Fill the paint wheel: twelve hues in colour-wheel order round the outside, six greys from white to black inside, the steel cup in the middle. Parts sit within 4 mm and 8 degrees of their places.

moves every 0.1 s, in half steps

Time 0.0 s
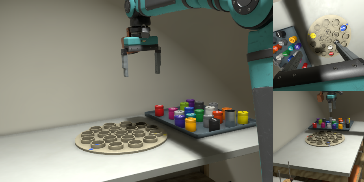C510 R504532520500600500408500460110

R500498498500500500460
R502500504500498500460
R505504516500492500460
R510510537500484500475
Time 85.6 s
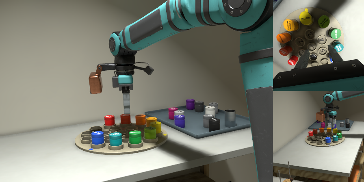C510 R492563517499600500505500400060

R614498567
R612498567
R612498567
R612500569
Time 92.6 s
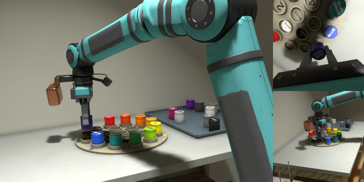C510 R454572512500600500505500400040

R502558498
R502552498
R502542498
R502528500
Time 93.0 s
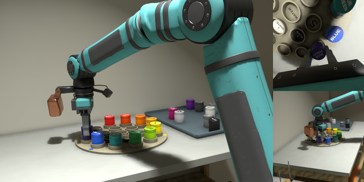C510 R454582512500600500505500400040

R502516500
R502506500
hold
R502498498
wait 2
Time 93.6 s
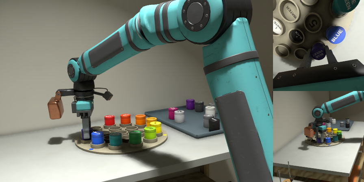C510 R454583513500600500505500400040

R502498498500500500512
R502494498
R502482498
R502466500
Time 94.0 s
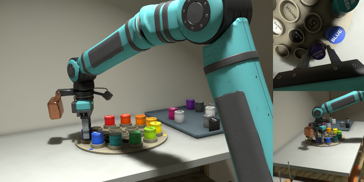C510 R454583512500600500505500400052

R506436502
R513410511
R536404532
R561418558500498500503
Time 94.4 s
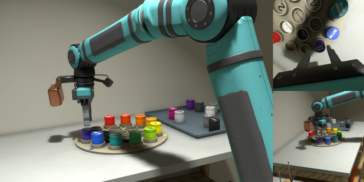C510 R456570514500600500505500400052

R581448579500494500500
R593472590500492500500
R599490594500492500500
R600496596500490500500
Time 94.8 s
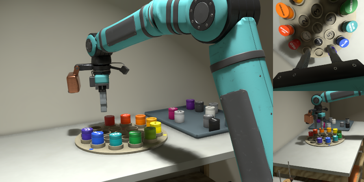C510 R470563529500600500508500400055

R600498596500490500500
R600496596500488498500
R600496596500488498500
R600498596502488498500
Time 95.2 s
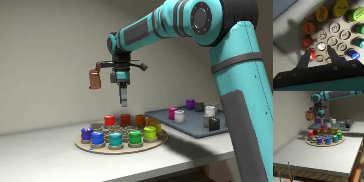C510 R487563546500600499515499401055

R599498594502488500500
R599498594502488500500
R599498594500488500500
R598498596500488498500
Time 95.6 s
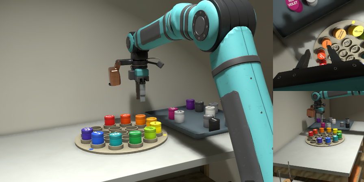C510 R504563563499600500522500403055

R598498596500486498500
R598498596502486498500
R599498594502488500500
R599498594502488500500
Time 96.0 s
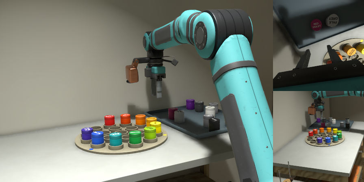C510 R521563580500600500530500405055

R597498594500488500500
R596498596500488498500
R596498596500488498500
R599498594500490498500
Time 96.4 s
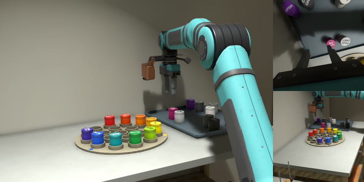C510 R538563597500600500537500407055

R597502594502490500500
R597510592502490500500
R589522585
R580532577500494498500
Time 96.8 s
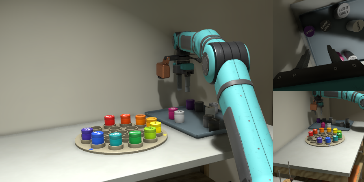C510 R555565613499600500542500409055

R561532558500496498500
R540526538
R521512519
R508504506
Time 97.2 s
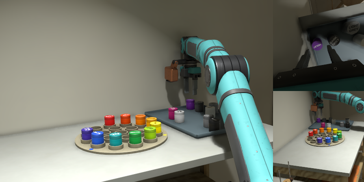C510 R564571622500600499544500410055

R500498500502498500500
hold
hold
R498516496
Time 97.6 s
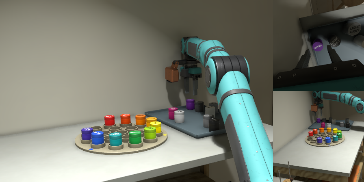C510 R564571622500600500545500411055

R498534498
R498552498
R500558498
R500550496
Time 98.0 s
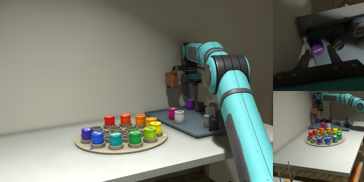C510 R564579622500600500545500411055

R500536496
R498518498
R498508498500500500481
R498502498
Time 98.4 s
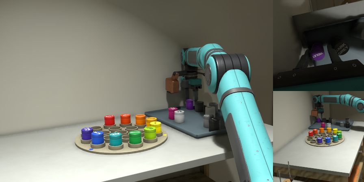C510 R564584622500600500545500411054

hold
hold
R500500498
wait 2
R500486498500500500504
R498468498
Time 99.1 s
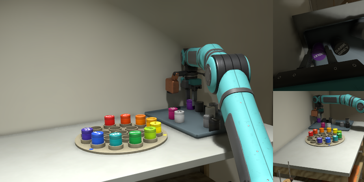C510 R564584622500600500545500411040

R494432492
R483408483
R458406463500502500500
R429424442500506498500
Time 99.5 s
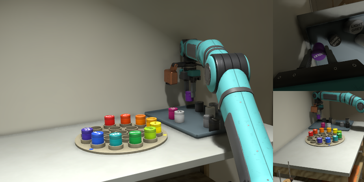C510 R561572620499600500545500411040

R408452422500510498500
R399472412500510500500
R395488410500512502500
R393496410500512502500
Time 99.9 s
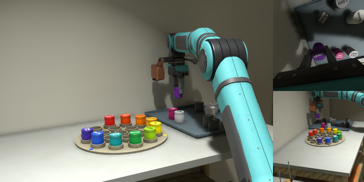C510 R545566606500600500539500408040

R393496410500514500500
R393496408500516500500
R393496410500516500500
R393496410500516502500
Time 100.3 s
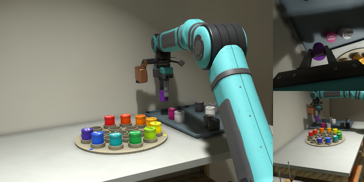C510 R527566591500600500531500405040

R393496410500516502500
R393496410500518502500
R393496410500518500500
R393496410500518500500
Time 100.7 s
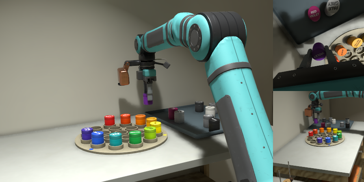C510 R508566576500600500520500402040

R393496410500516500500
R393496410500516502500
R393496410500516502500
R393498410500516502500
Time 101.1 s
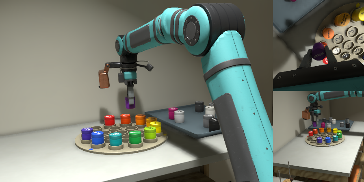C510 R489566560500600500511500401040

R395496410500516500500
R395498410500514500500
R395498410498514500500
R395500412498514502500
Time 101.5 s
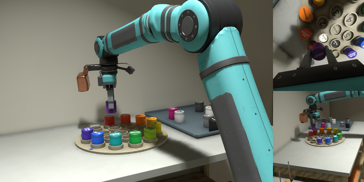C510 R471566545501600500501500400040

R401504416500512502500
R410510423500510502500
R430512438
R452510457500504502500
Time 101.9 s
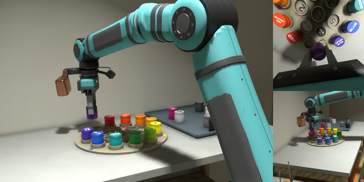C510 R455568531500600500495500400040

R475504477
R493500490500502500500
hold
hold
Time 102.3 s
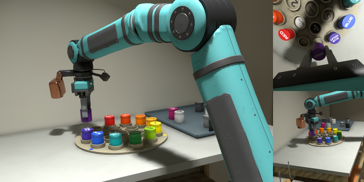C510 R451569529500600500494500400040

hold
R502496500
hold
hold
R502498500
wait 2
R502514500
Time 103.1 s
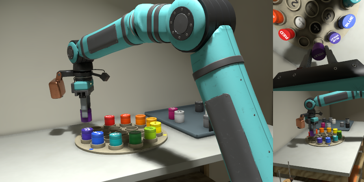C510 R451569529500600500494500400040

R502532500
R502552500
R502558500
R502552498
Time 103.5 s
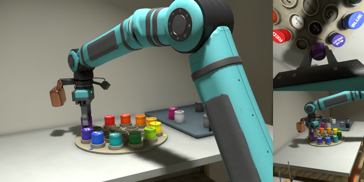C510 R451578529500600500494500400040

R502542498
R502528498
R502516500
R502506500
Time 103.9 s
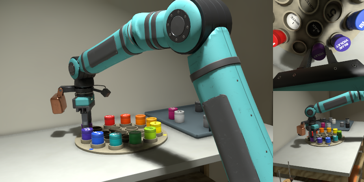C510 R451583529500600500494500400040

hold
hold
R502498498500500500512
R502494498
R502484498
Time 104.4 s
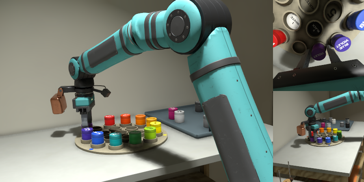C510 R451583529500600500494500400052

R502468500
R506440500
R512416505
R535408518500502502500
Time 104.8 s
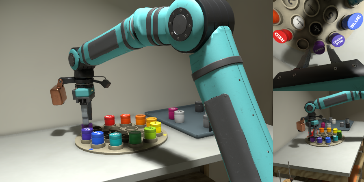C510 R452573529500600500494500400052

R562416536500506502508
R591442553500510500500
R606466562500512500500
R612486565500516500500
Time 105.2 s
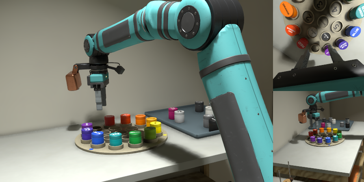C510 R467564539500600500488500401060

R614494567500518500500
R614496567500520498500
R614498567500520498500
R614498565500520498500
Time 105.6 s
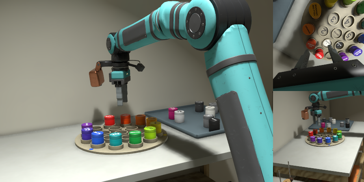C510 R486563550500600499477499403060

R614498565502522500500
R614496567502522500500
R612498567502522500500
R612498567500520498500
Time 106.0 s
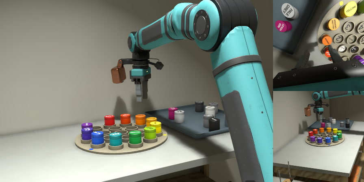C510 R506563562499600500464500407060

R612500567500520498500
R612504567500518498500
R610512565500518500500
R603524560500514500500
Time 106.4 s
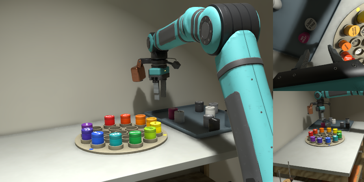C510 R525565574499600499454499411060

R591532551502512500500
R568532538502508498500
R545524525502506498500
R521510511
